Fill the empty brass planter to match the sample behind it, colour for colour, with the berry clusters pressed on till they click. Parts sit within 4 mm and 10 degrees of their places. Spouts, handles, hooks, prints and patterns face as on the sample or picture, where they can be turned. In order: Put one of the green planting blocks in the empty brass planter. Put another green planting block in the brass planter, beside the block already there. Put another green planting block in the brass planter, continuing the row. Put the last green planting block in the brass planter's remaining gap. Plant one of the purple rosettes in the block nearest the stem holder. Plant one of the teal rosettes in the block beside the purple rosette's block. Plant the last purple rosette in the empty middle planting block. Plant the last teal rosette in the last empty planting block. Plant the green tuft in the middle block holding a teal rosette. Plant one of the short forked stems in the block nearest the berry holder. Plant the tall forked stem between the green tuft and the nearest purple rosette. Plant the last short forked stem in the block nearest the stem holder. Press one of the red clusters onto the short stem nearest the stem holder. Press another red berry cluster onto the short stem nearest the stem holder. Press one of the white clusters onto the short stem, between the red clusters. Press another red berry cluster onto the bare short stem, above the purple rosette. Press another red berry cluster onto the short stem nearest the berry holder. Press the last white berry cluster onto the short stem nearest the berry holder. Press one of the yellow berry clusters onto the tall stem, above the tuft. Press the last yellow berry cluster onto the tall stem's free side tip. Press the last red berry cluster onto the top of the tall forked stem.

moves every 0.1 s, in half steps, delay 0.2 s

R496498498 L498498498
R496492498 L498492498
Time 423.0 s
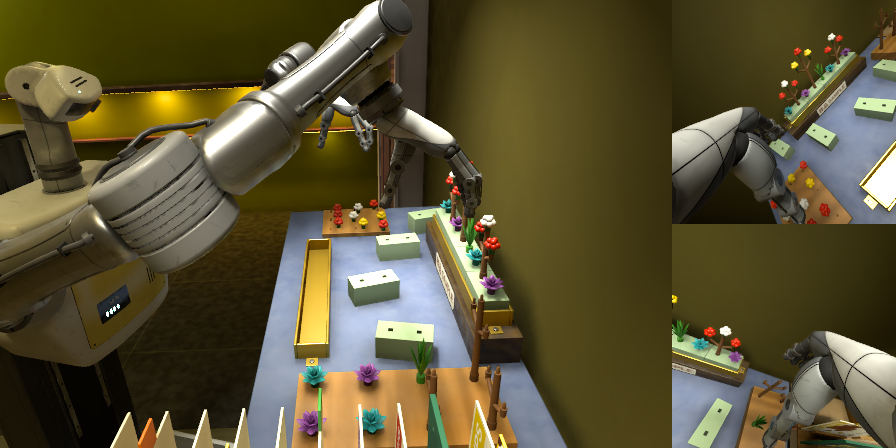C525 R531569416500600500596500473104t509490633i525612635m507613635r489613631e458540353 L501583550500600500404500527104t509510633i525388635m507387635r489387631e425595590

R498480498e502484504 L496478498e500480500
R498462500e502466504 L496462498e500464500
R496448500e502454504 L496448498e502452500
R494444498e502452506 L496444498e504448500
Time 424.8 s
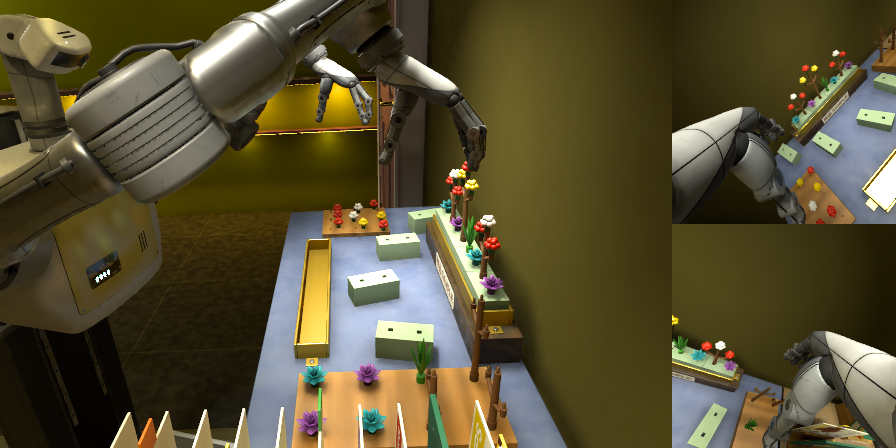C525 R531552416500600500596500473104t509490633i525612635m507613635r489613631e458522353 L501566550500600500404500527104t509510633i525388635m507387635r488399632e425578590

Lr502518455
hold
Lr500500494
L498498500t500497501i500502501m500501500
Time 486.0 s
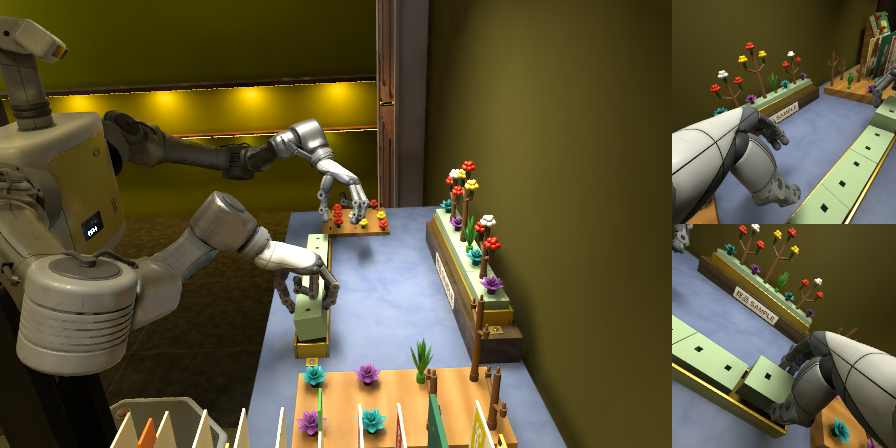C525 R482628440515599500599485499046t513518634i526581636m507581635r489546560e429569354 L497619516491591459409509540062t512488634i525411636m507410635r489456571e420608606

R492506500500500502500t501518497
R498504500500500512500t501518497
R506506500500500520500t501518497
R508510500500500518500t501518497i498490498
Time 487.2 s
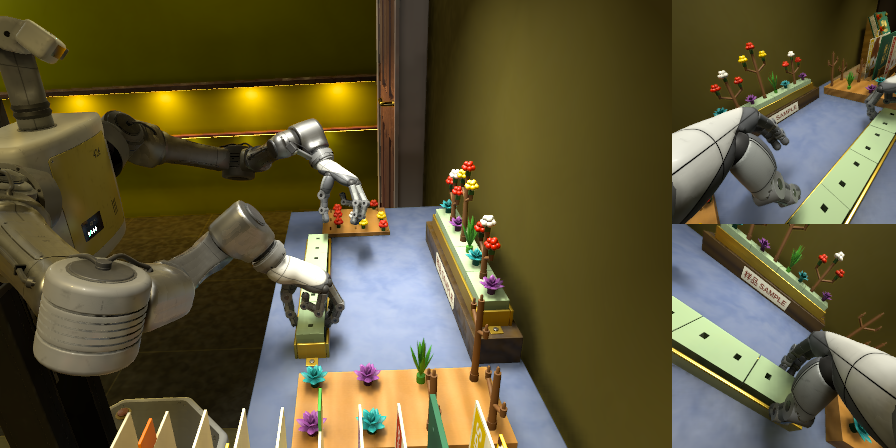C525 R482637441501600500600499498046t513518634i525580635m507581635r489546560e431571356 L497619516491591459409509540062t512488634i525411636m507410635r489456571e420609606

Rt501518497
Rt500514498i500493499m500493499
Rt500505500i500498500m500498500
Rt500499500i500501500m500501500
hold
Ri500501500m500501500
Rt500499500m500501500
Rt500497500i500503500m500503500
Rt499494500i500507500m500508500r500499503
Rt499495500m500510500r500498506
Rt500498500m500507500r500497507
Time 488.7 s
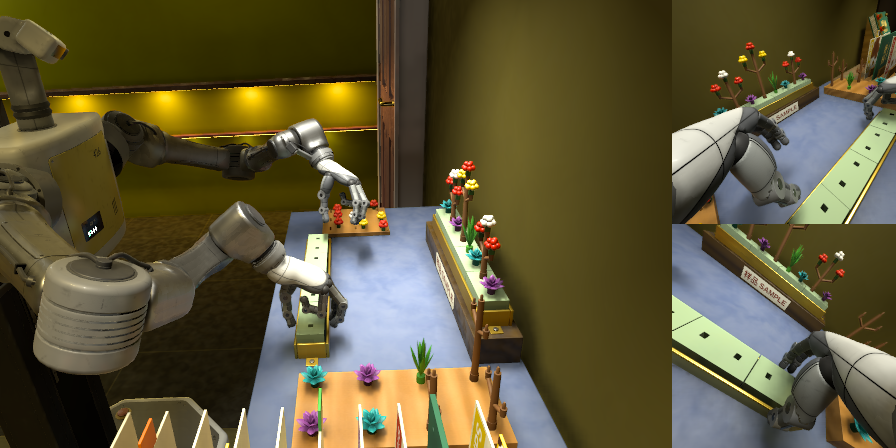C525 R482637441501600500600499498063t512511634i525589636m507592635r489543568e431571356 L497619516491591459409509540062t512488634i525411636m507410635r489456571e420609606

hold
hold
Re506488506
Re510462508 Le502500498
Re512440512
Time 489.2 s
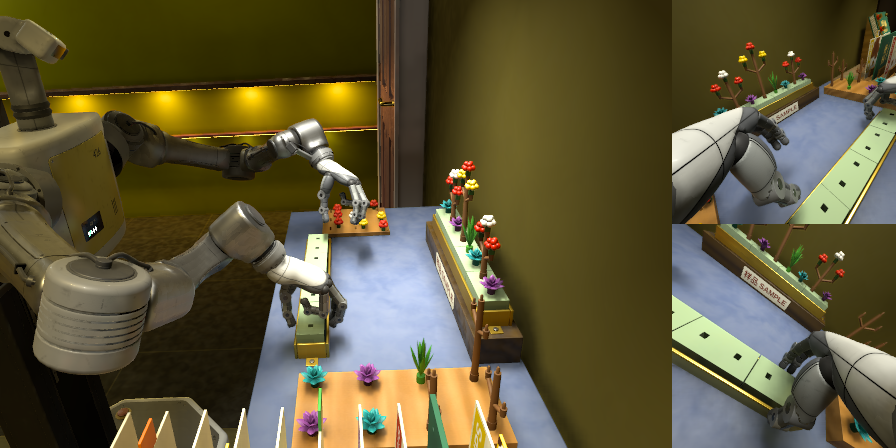C525 R482637441501600500600499498062t512511634i525589636m507590635r489544571e431571356 L497619516491591459409509540062t512488634i525411636m507410635r489456571e420609606

Re514434520
Re512436518
Re512444524
Re508460516
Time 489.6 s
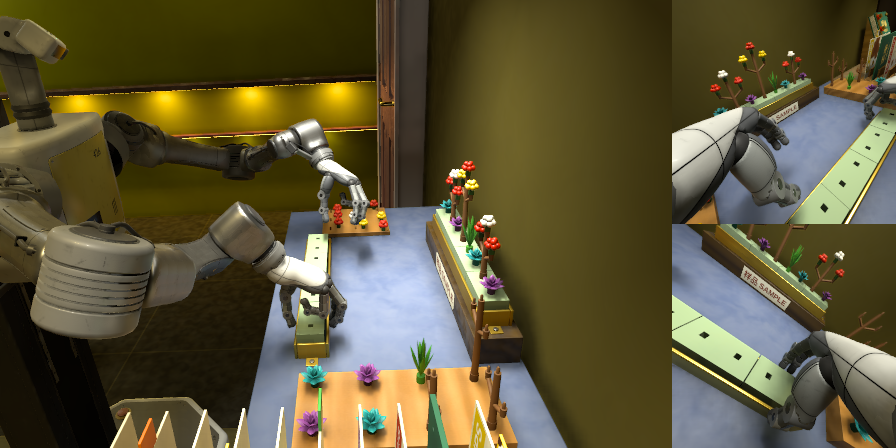C525 R482637441501600500600499498062t512511634i525589636m507590635r489544571e433560359 L497619516491591459409509540062t512488634i525411636m507410635r489456571e420608606

hold
hold
hold
R498494500
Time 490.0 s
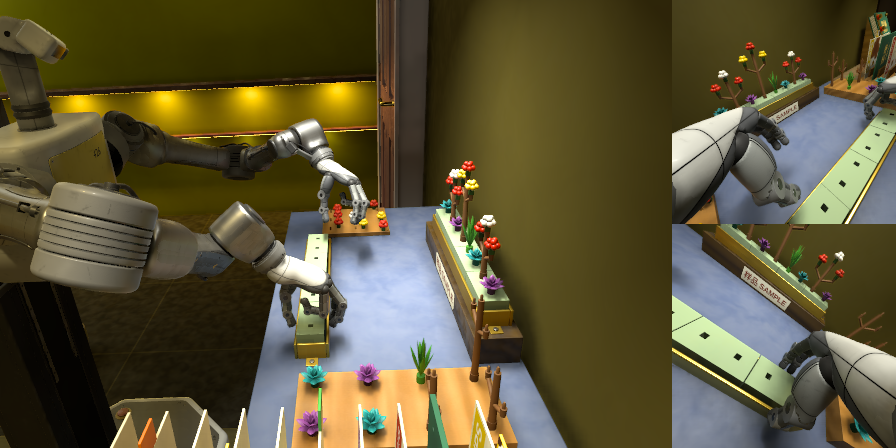C525 R482637441501600500600499498062t512511634i525589636m507590635r489544571e435552361 L497619516491591459409509540062t512488634i525411636m507410635r489456571e420608606

R498486500
R500476496
R502470490t500502500i500499500m500498500
R512464472500498500500t501505500i500495500m500495500
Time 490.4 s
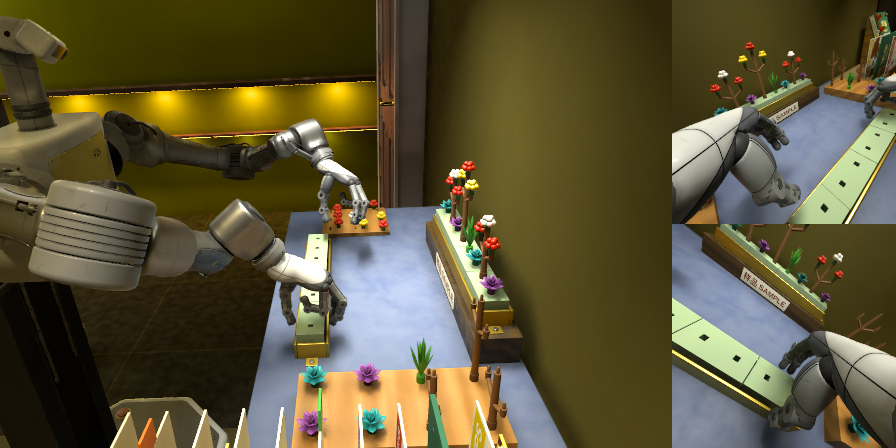C525 R482636441501600500600499498062t512511634i525589636m507590635r489544571e434551361 L497619516491591459409509540062t512488634i525411636m507410635r489456571e420608606

R526462452500494500500t501508500i500492500m500492500
R538466432500492500500t502510500i500495500m500495500e454468464
R546470418500492500500t501504500i500495500m500495500
R548472412500492500500t500503500i500495500m500495500
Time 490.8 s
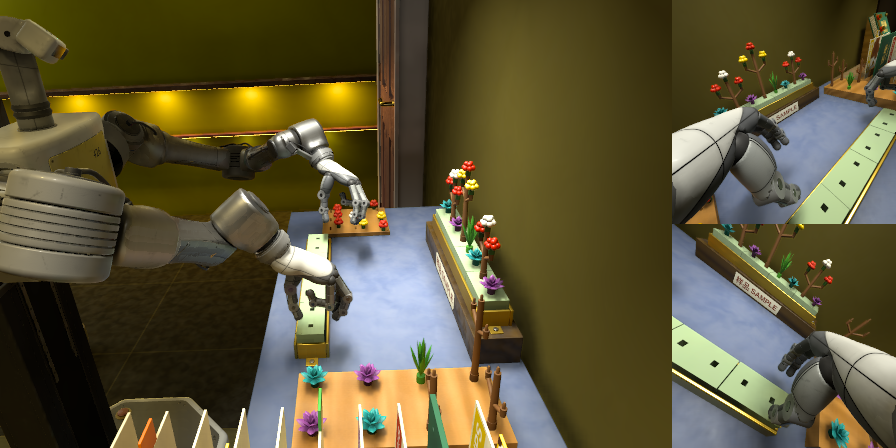C525 R488628432500600500600500501047t513519634i525583636m507583636r489544571e427544355 L497619516491591459409509540062t512488634i525411636m507410635r489456571e420608606

R548478410500492500500i500498500m500498500
R548484410500492500500t501511498i500494499m500495498r500500498
R548490414500492500500t500501500i500499500m500499500r500500501e476490486
R542498426500492498500t500503500i500497500m500497500r500499500e486494492
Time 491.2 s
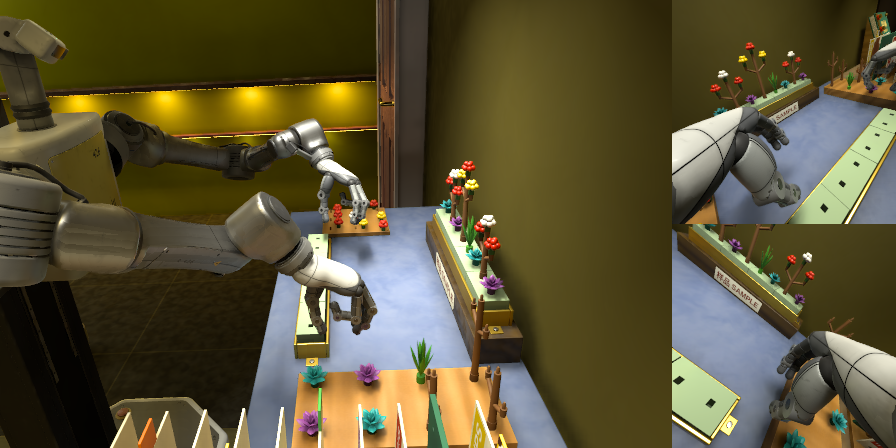C525 R498624413500600500600500507037t514525634i525578635m507578635r489544571e417541348 L497619516491591459409509540062t512488634i525411636m507410635r489456571e420608606

R532504440498494498500t499496501i500502500m500501501r500500501
R520508460
R510508480
R502504494500500500500
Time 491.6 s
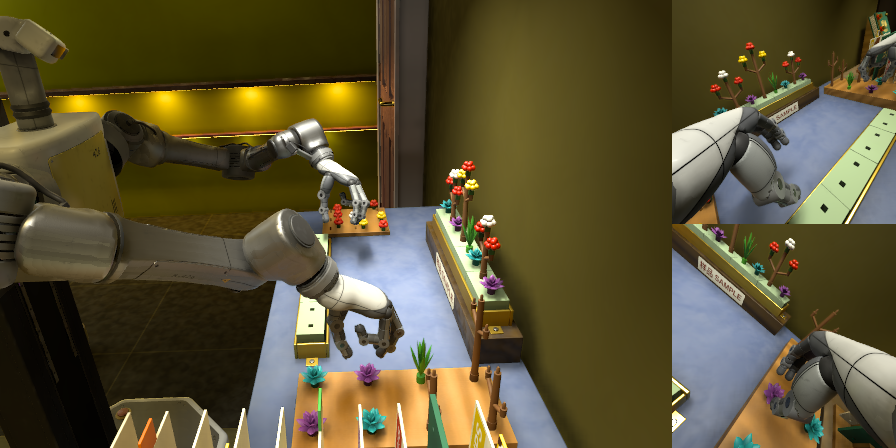C525 R506624400500600500599500512037t514524634i525577635m507578635r489543571e414540346 L497619516491591459409509540062t512488634i525411636m507410635r489456571e420608606

R498502500
hold
hold
hold
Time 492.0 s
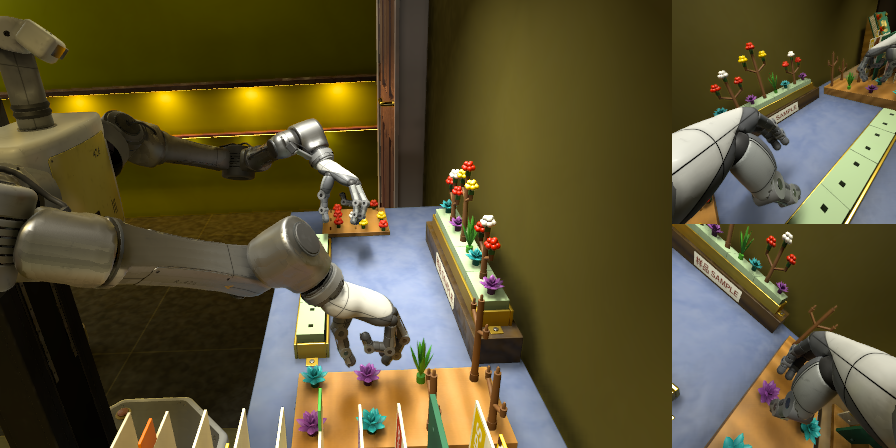C525 R506625399500600500599500512038t514523634i525578635m507578635r489544571e414541346 L497619516491591459409509540062t512488634i525411636m507410635r489456571e420608606

hold
hold
R498498502
hold
R498498502
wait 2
R498504502
R498512504500498498500
R498522504
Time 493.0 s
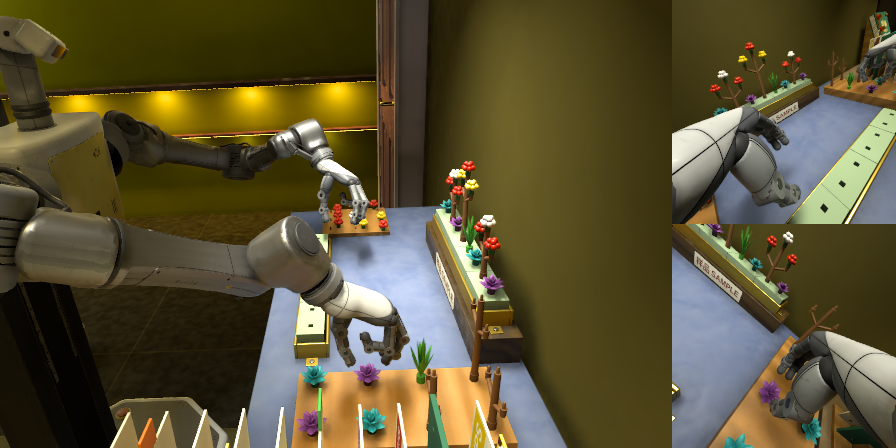C525 R506626399500600500599500512038t514523634i525578635m507578635r489544571e414541346 L497619516491591459409509540062t512488634i525411636m507410635r489456571e420608606

R498526502
R498520500
R498512500
hold
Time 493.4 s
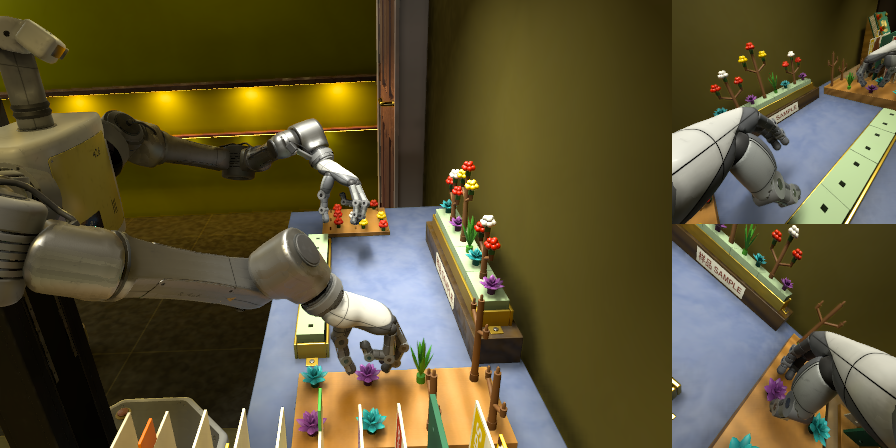C525 R506631400501600500599500513038t514523634i525578635m507578635r489544571e415544346 L497619516491591459409509540062t512488634i525411636m507410635r489456571e420608606

hold
hold
Rt501504500i500497500m500496500
Rt501506500i500496500m500495500
Ri500496500m500495500
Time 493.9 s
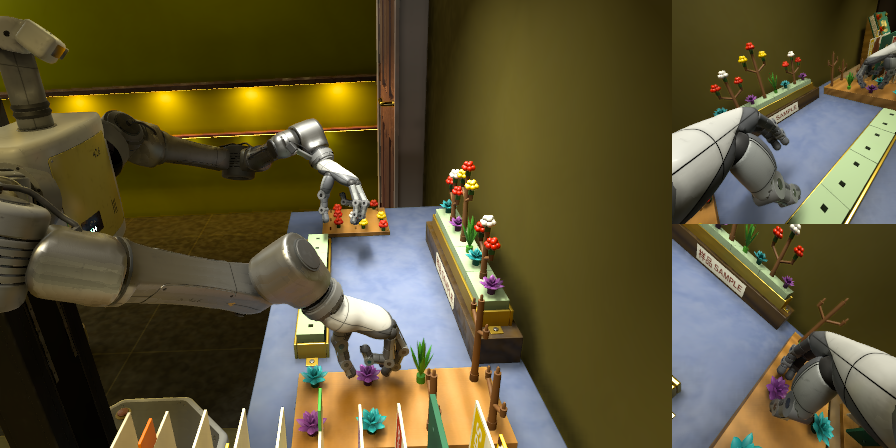C525 R506632400501600500599499513037t514524634i525577635m507577636r489544571e416545346 L497619516491591459409509540062t512488634i525411636m507410635r489456571e420608606

Rt501505500i500496500m500495500
Rt501504500i500496500m500495500
Rt501504500i500496500m500494500
Rt501504500i500496500m500494500
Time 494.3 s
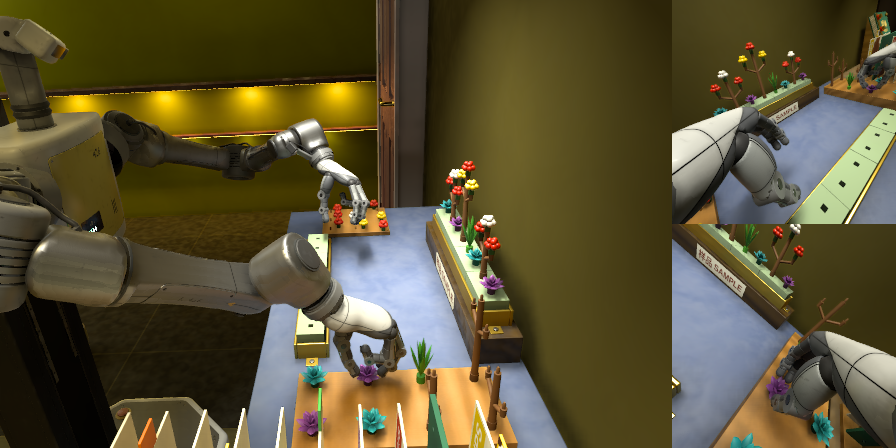C525 R506632400501600500599499513023t515531634i525572635m507570636r489544571e416545346 L497619516491591459409509540062t512488634i525411636m507410635r489456571e420608606

Rt501504500i500495500m500494500
Rt500499500i500495500m500500499
Ri500495500
Ri500495500
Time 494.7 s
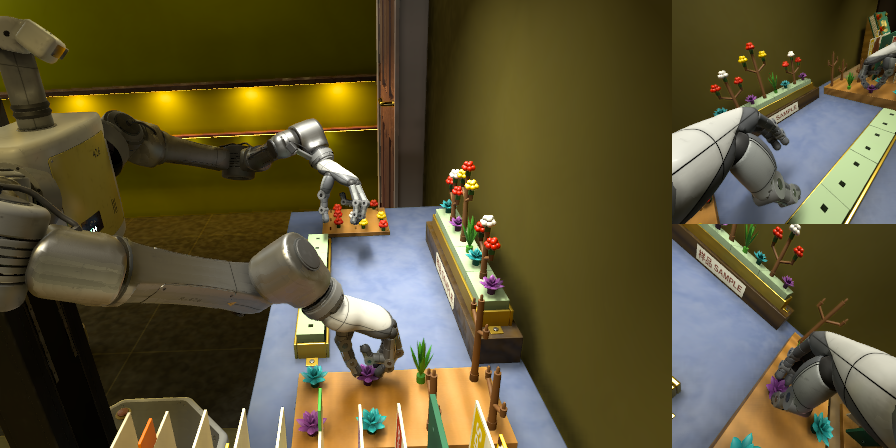C525 R506631400501600500599499513018t516533635i526567635m507567637r489544571e416545346 L497619516491591459409509540062t512488634i525411636m507410635r489456571e420608606

Ri500495500
Rt500503500i500499500m500499500
Rt501507498i499499499m500498499r500500498
Rr500500497
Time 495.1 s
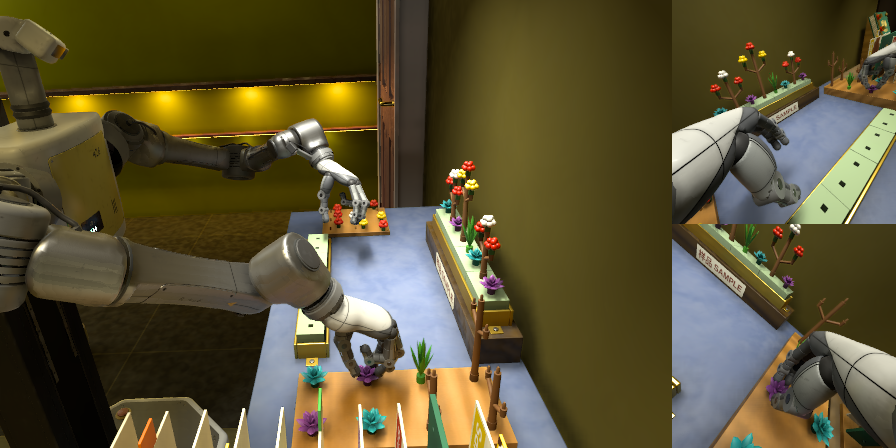C525 R506632400501600500599499513018t515531635i526562636m507567635r489544571e416545346 L497619516491591459409509540062t512488634i525411636m507410635r489456571e420608606

Rt501506499i500497499m500497499r500500497
Ri500496499r500500497
Rr500501497
hold
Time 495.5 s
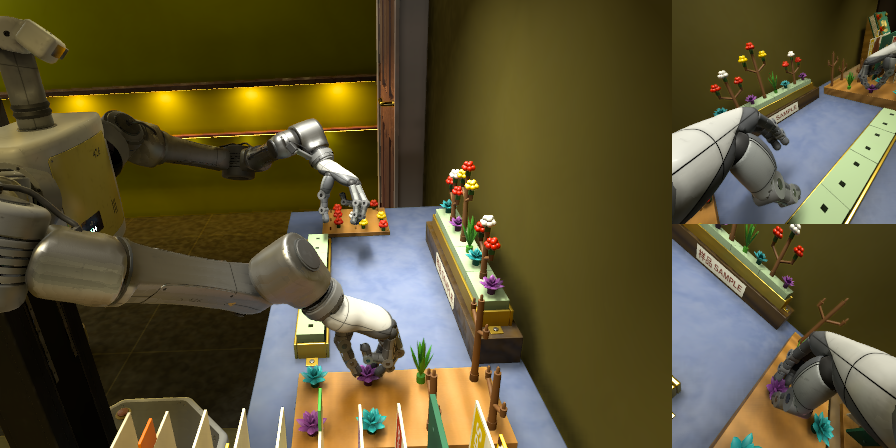C525 R506632400501600500599499513016t516533634i526563636m507567635r489544568e416545346 L497619516491591459409509540062t512488634i525411636m507410635r489456571e420608606

R498494500
R498488500
R498476502
R498462502
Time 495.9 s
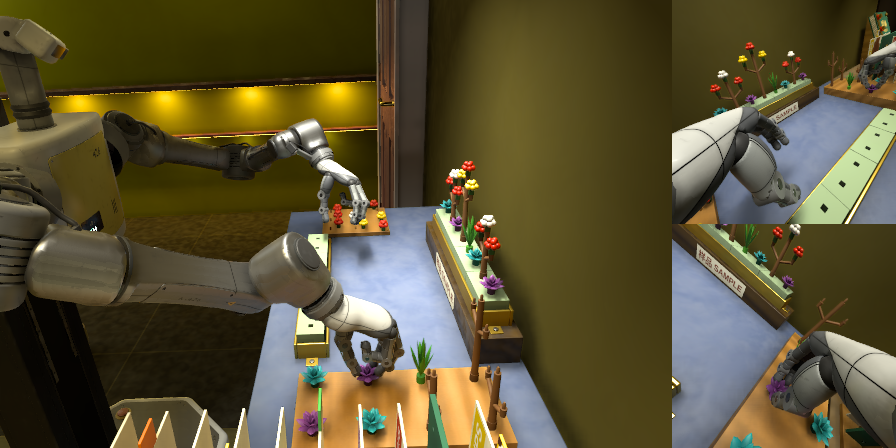C525 R506631400501600500599499513016t516533635i526563635m507567635r489545566e416545346 L497619516491591459409509540062t512488634i525411636m507410635r489456571e420608606

R492456508
R484456518e496474506
R472460538e498476506
R456462562e502480508
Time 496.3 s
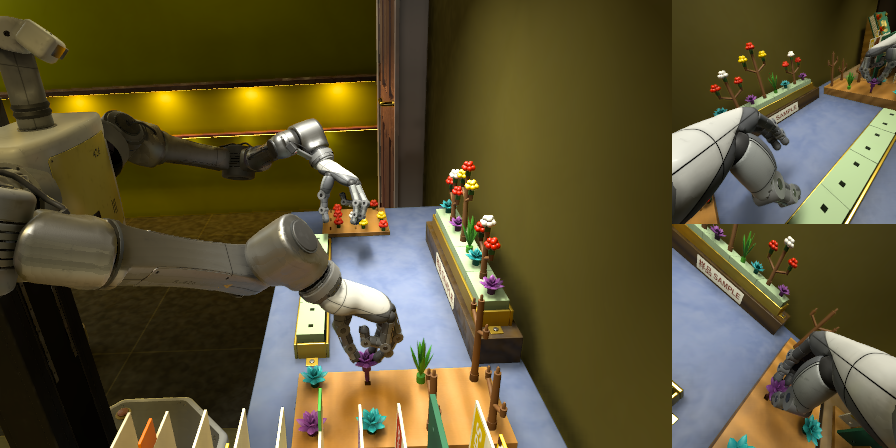C525 R505624401501600500599499513016t516533635i526562635m507567635r489545566e414541346 L497619516491591459409509540062t512488634i525411636m507410635r489456571e420608606

R444468580t501506498r500500499e508486510
R440474586t501507498m499496499e516490514
R438482588t501507498e524490520
R440490588t501507499r500501499e532492524
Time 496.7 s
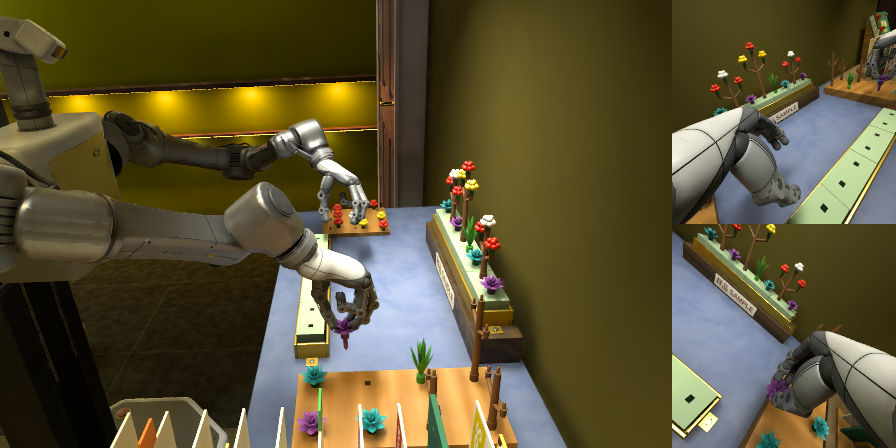C525 R495616416501600500599499513016t516533634i526563636m507567635r489545565e414537348 L497619516491591459409509540062t512488634i525411636m507410635r489456571e420609606

R446498578t501507499e536498526
R458508560e534504524
R470516538e526510518
R484518520e518512510
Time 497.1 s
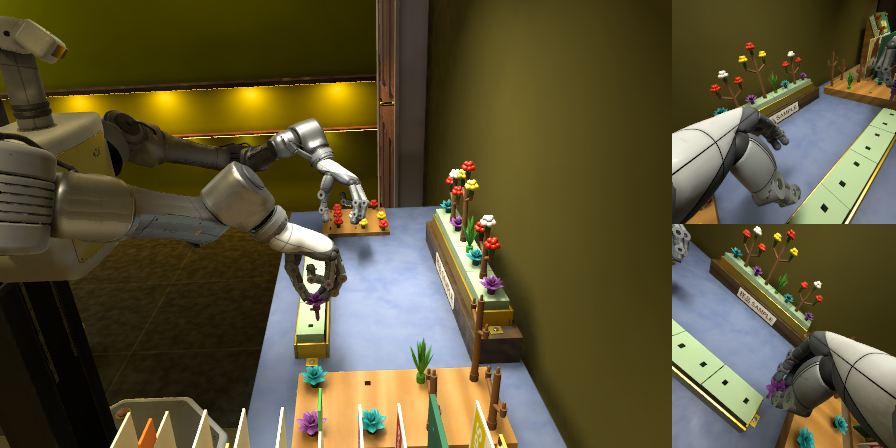C525 R484616432501600500599499513015t516533635i526563636m507567636r489546564e420536352 L497619516491591459409509540062t512488634i525411636m507410635r489456571e420608606

R494512508e512510506
R498506500e506506502
Re502502500
hold
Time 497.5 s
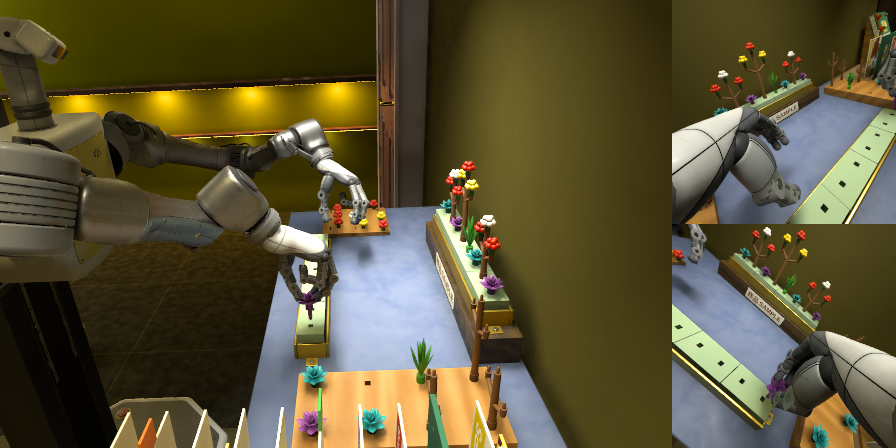C525 R482619435501600500599499513015t516533635i526563636m507567636r489546564e423538354 L498619516491591459409509540062t512488634i525411636m507410635r489456571e420609606

hold
R498500500
hold
hold
R496504502
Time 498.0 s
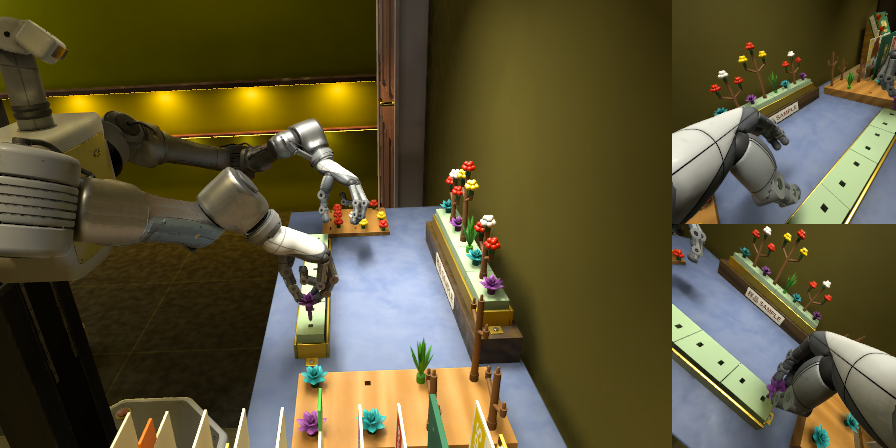C525 R482619435501600500599499513015t516533635i526563636m507567636r489546564e423538354 L497619516491591459409509540062t512488634i525411636m507410635r489456571e420609606

R496510502
R496514502
R498514502
R498514502
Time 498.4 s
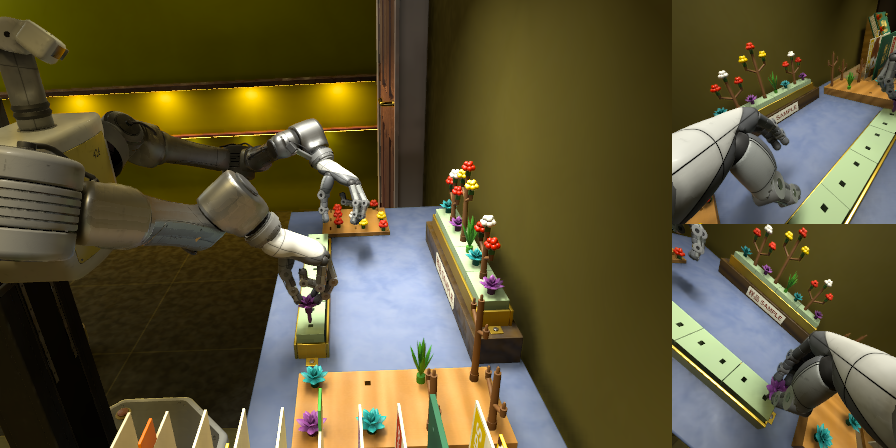C525 R482621435501600500599499513015t516533635i526563636m507567636r489546564e423539354 L497619516491591459409509540062t512488634i525411636m507410635r489456571e420609606

R498512500
R496510500t500507498
R496510500
Rt500507498
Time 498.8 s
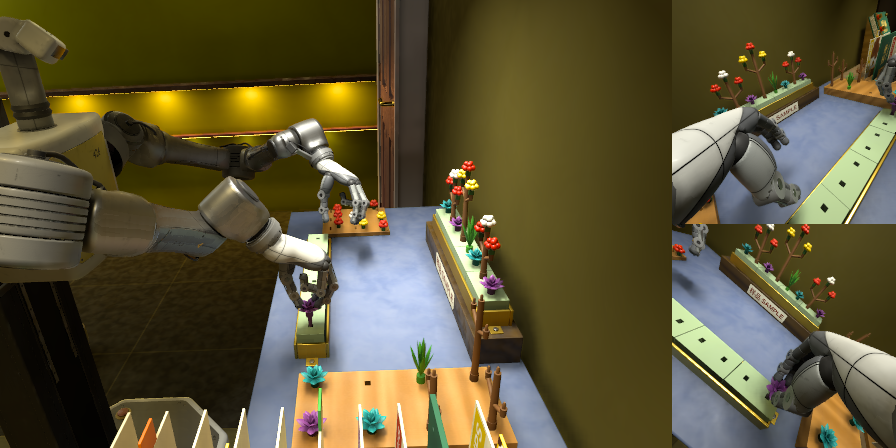C525 R482623435501600500599499513015t516533635i526563636m507567635r489546564e424541354 L497619516491591459409509540062t512488634i525411636m507410635r489456571e420609606

Rt500506499
Rt500506499
Rt500507499
R498504498502500502500t500508498i499496499r500500499
R498506496506500502500t500508498
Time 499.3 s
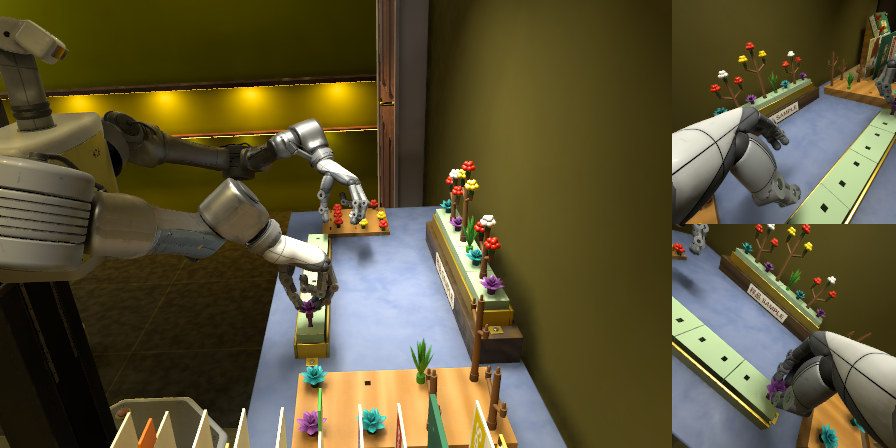C525 R482624436501600500599499513015t516533635i526563636m507567635r489546564e425541354 L497619516491591459409509540062t512488634i525411636m507410635r489456571e420609606

R498508496508500502500t500508498r500500499
R498512496510498504500t500508498m500496498r500500499
R500516496508498504500t500508498
R500522496506500502500t500508498
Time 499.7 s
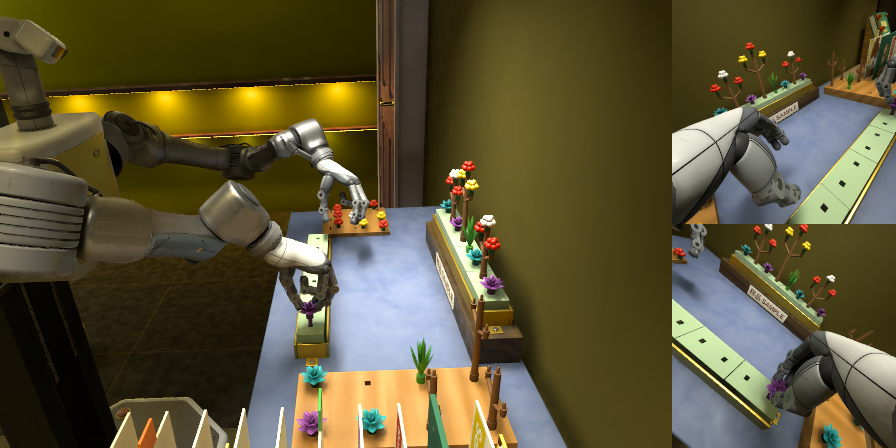C525 R482624435500600504599500513015t516533635i526563636m507567635r489546563e423542352 L497619516491591459409509540062t512488634i525411636m507410635r489456571e420609606

R498526498t500508498
R496528500t500508498
R498526500t499508498m500496499
R498522500t499508498
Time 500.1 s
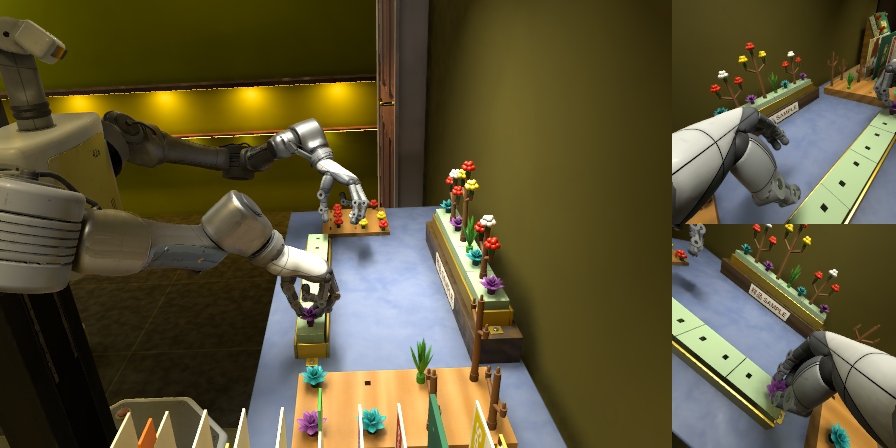C525 R482628435499600507599500513015t516533635i526563636m507567635r489546562e423546351 L497619516491591459409509540062t512488634i525411636m507410635r489456571e420609606

R496520500
hold
hold
R498516498t502516495i499493497m500493498e506502504
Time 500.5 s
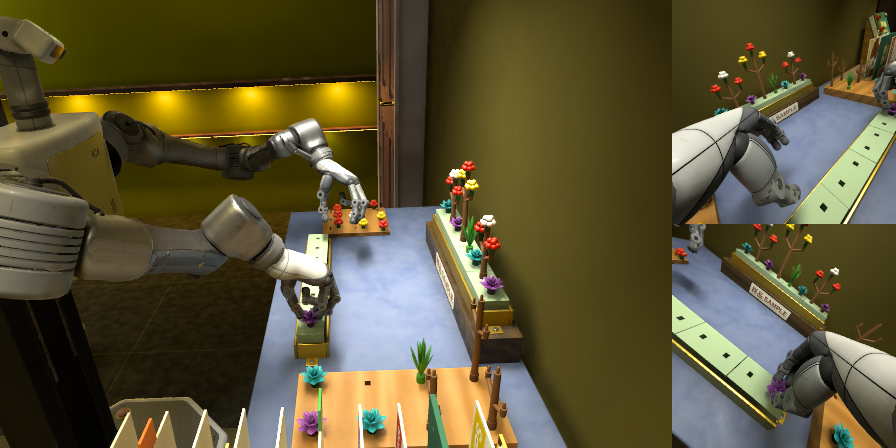C525 R482629435500600507599499513015t516533634i526562636m507566634r489546562e423546351 L497619516491591459409509540062t512488634i525411636m507410635r489456571e420609606

R496512498t503526491i498488495m499489496
R496508500500500502500t504532487i497485494m499486494
R496504500t502524492i498489496m499489496r500500499
Rt501508498i499497499m500496499
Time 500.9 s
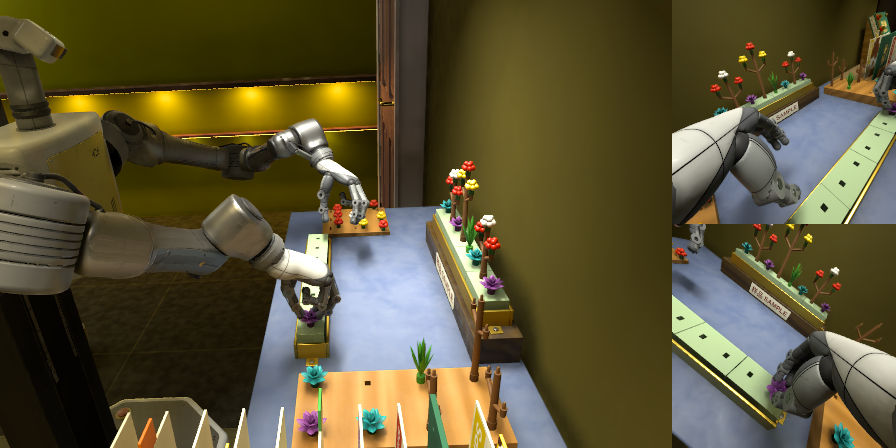C525 R482629435499600507599500513014t516534634i526561635m507566634r489546562e423545352 L497619516491591459409509540062t512488634i525411636m507410635r489456571e420608606

Rt500499500i500501500m501500500r500500501
Rt500498500m500501500r500500501
Ri500501500
Rt500499500i500501500m500502500
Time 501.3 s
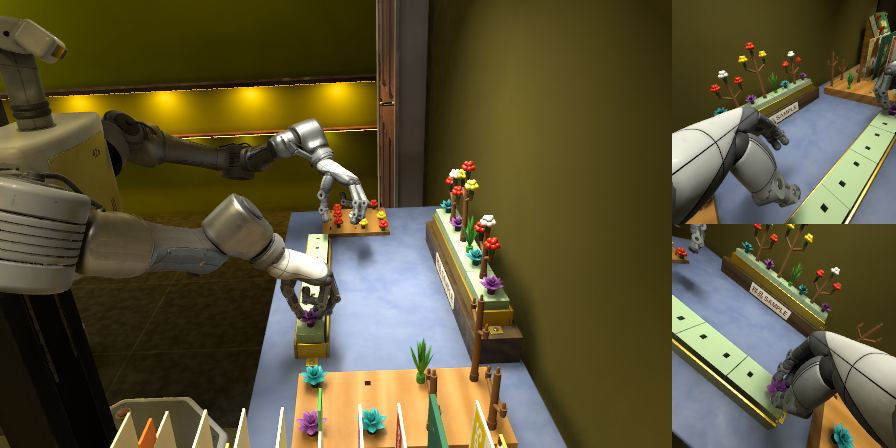C525 R482629435499600507599500514016t516532634i526563635m507567634r489545562e423545352 L497619516491591459409509540062t512488634i525411636m507410635r489456571e420608606

Rt499496500i500503500m500504500
Rt499492500i500510500m500509501r500499502
Rt498489500i500515500m500513501r500499505
Rt498489501m500514502r500499506
Rt499495500i500504500m500503500r500499505
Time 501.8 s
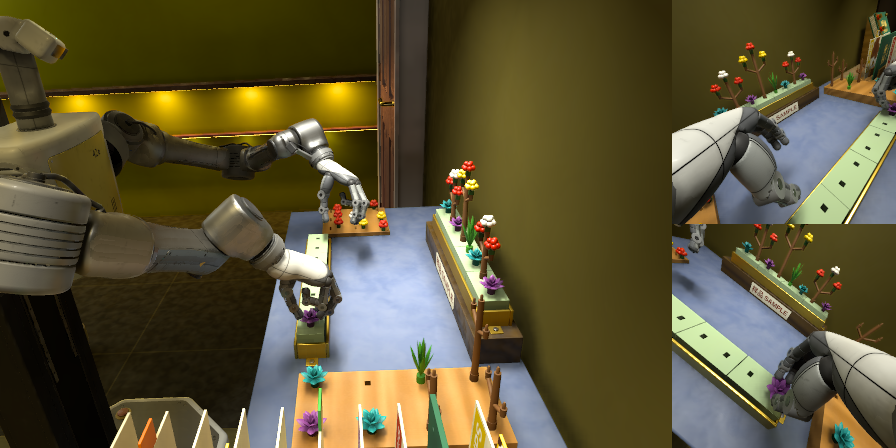C525 R482629435499600507599501513032t514525634i526573635m507575635r489545565e423545352 L497619516491591459409509540062t512488634i525411636m507410635r489456571e420608606

Rt500502500m500497500r500499503
Rt501504500m500495500r500500502
Rt501504500
Rr500500501
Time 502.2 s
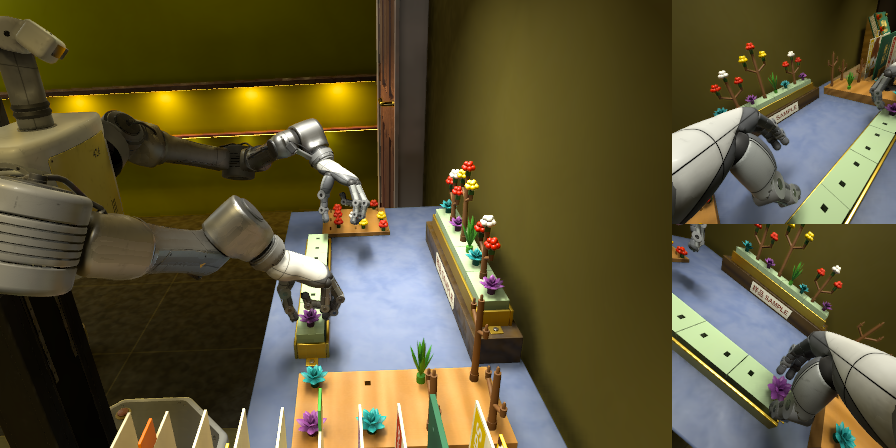C525 R482629435498600507599501513038t514523634i526577635m507577635r489543570e423545352 L497619516491591459409509540062t512488634i525411636m507410635r489456571e420608606

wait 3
R498494500
R498486498
R498478496
R500472492t500498500i500501500m500502500
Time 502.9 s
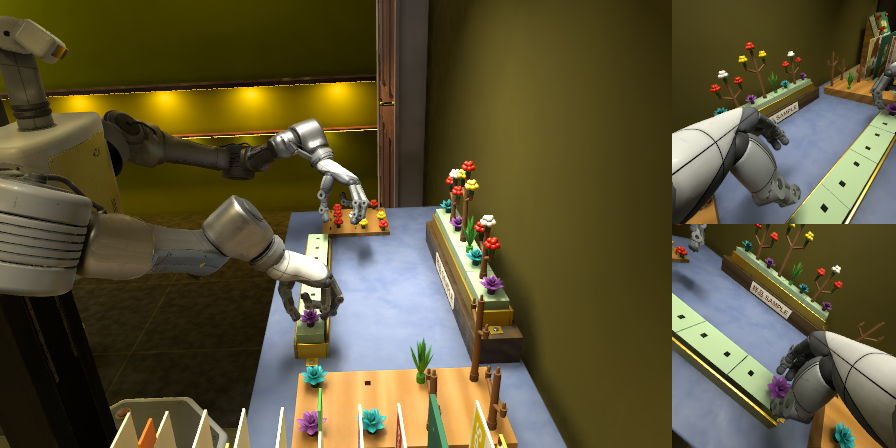C525 R482629435498600507599501513035t514525634i526577635m507576635r489544571e423545352 L497619516491591459409509540062t512488634i525411636m507410635r489456571e420608606

R502468472498500500500
R502470448
R502478424496500498500
R504486406494500498500e440486466
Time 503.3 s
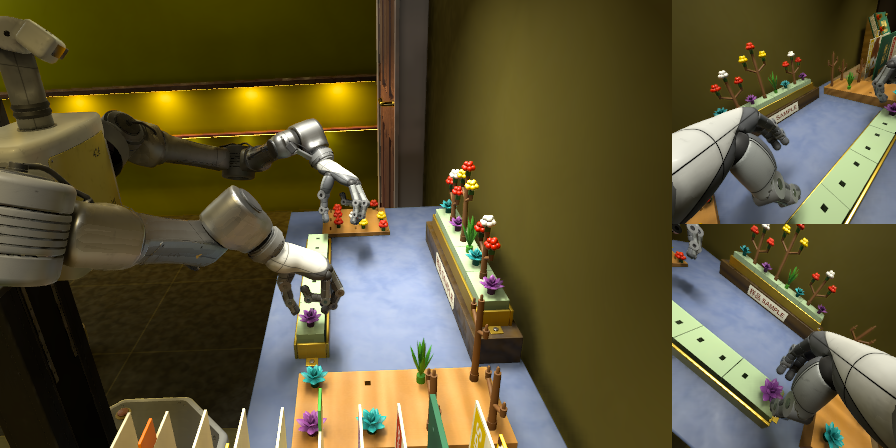C525 R482623431498600506599501514038t514524634i526577635m507578635r489544571e417541348 L498619516491591459409509540062t512488634i525411636m507410635r489456571e420608606

R506498402494500498500e442488470
R508504406494500498500
R506512420
R504516436496500500500
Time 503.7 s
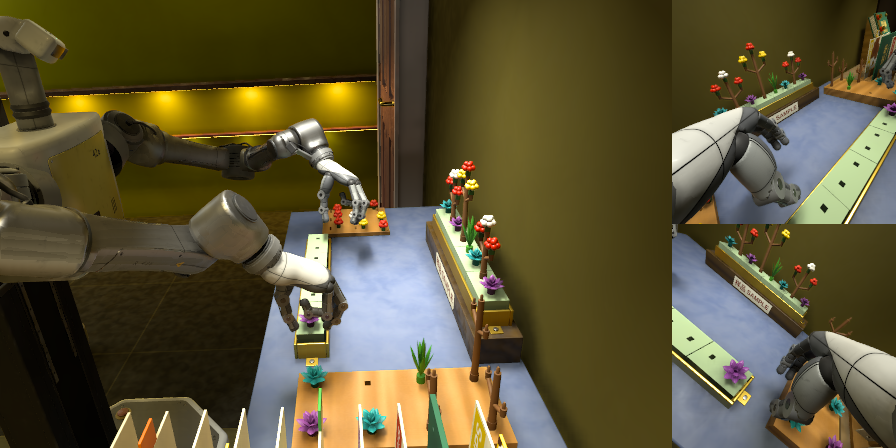C525 R484621412500600503599500514038t514523634i526578635m507578635r489544571e404539341 L497619516491591459409509540062t512488634i525411636m507410635r489456571e420609606

R502516460
R500512482
R498506494
hold
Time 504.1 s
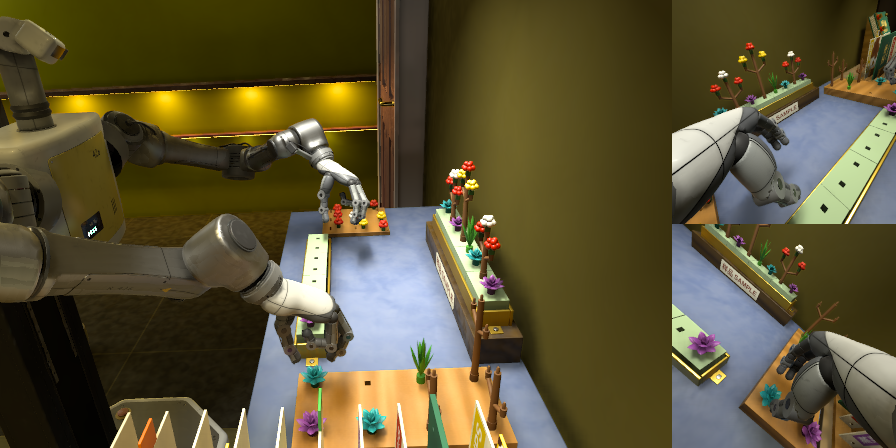C525 R485624400500600501599500514038t514523634i526578635m507578635r489544571e400540339 L497619516491591459409509540062t512488634i525411636m507410635r489456571e420609606

hold
hold
R498506502
R496514504498502498500
